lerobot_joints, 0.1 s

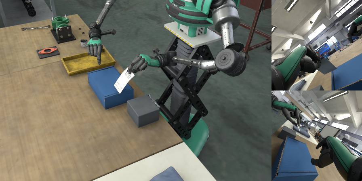R joints 64 51 -91 88 -3 28 67, 508 -59 148, 23 60 -77, 29 71 64, 24, tips 15 20 125, 15 75 125, 6 44 74, -10 40 66, -21 39 60. L joints 44 57 -98 127 121 83 -71, 424 139 178, 84 0 -54, -54 1 -84, 0, tips 16 -41 123, 25 -50 125, 7 -51 125, -10 -42 56, -22 -42 51. Torso joints 383. Base. Camera 884 1063 893, -36 -69 -63, -89 46 0
{"right_j1.pos": 63.8, "right_j2.pos": 50.7, "right_j3.pos": -90.8, "right_j4.pos": 87.7, "right_j5.pos": -2.8, "right_j6.pos": 28.0, "right_j7.pos": 67.5, "right_grip.pos": 25, "right_thumb_x.pos": 15.0, "right_thumb_y.pos": 19.6, "right_thumb_z.pos": 124.8, "right_index_x.pos": 14.8, "right_index_y.pos": 74.5, "right_index_z.pos": 125.0, "right_middle_x.pos": 6.4, "right_middle_y.pos": 43.6, "right_middle_z.pos": 74.1, "right_ring_x.pos": -9.5, "right_ring_y.pos": 40.4, "right_ring_z.pos": 66.3, "right_little_x.pos": -21.4, "right_little_y.pos": 39.0, "right_little_z.pos": 59.9, "left_j1.pos": 44.0, "left_j2.pos": 57.2, "left_j3.pos": -97.8, "left_j4.pos": 127.1, "left_j5.pos": 121.3, "left_j6.pos": 82.6, "left_j7.pos": -70.9, "left_grip.pos": 0, "left_thumb_x.pos": 15.6, "left_thumb_y.pos": -40.5, "left_thumb_z.pos": 123.4, "left_index_x.pos": 24.6, "left_index_y.pos": -50.1, "left_index_z.pos": 125.5, "left_middle_x.pos": 7.1, "left_middle_y.pos": -51.2, "left_middle_z.pos": 124.7, "left_ring_x.pos": -10.0, "left_ring_y.pos": -42.0, "left_ring_z.pos": 56.1, "left_little_x.pos": -21.9, "left_little_y.pos": -41.6, "left_little_z.pos": 50.5, "t1.pos": 383.5, "forward.pos": 0.0, "left.pos": 0.0, "turn_left.pos": 0.0}

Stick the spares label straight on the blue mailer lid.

{"right_j1.pos": 63.9, "right_j2.pos": 50.7, "right_j3.pos": -90.9, "right_j4.pos": 87.7, "right_j5.pos": -2.8, "right_j6.pos": 28.0, "right_j7.pos": 67.5, "right_grip.pos": 26, "right_thumb_x.pos": 14.3, "right_thumb_y.pos": 19.1, "right_thumb_z.pos": 124.2, "right_index_x.pos": 14.7, "right_index_y.pos": 74.7, "right_index_z.pos": 125.0, "right_middle_x.pos": 6.4, "right_middle_y.pos": 43.6, "right_middle_z.pos": 74.2, "right_ring_x.pos": -9.5, "right_ring_y.pos": 40.4, "right_ring_z.pos": 66.3, "right_little_x.pos": -21.2, "right_little_y.pos": 39.0, "right_little_z.pos": 60.0, "left_j1.pos": 44.7, "left_j2.pos": 46.7, "left_j3.pos": -95.3, "left_j4.pos": 121.4, "left_j5.pos": 125.1, "left_j6.pos": 84.4, "left_j7.pos": -75.8, "left_grip.pos": 0, "left_thumb_x.pos": 17.0, "left_thumb_y.pos": -56.4, "left_thumb_z.pos": 116.8, "left_index_x.pos": 20.9, "left_index_y.pos": -39.8, "left_index_z.pos": 121.0, "left_middle_x.pos": 5.6, "left_middle_y.pos": -42.8, "left_middle_z.pos": 119.9, "left_ring_x.pos": -10.5, "left_ring_y.pos": -41.4, "left_ring_z.pos": 56.7, "left_little_x.pos": -21.5, "left_little_y.pos": -41.6, "left_little_z.pos": 50.4, "t1.pos": 383.1, "forward.pos": 0.0, "left.pos": -0.1, "turn_left.pos": 0.0}
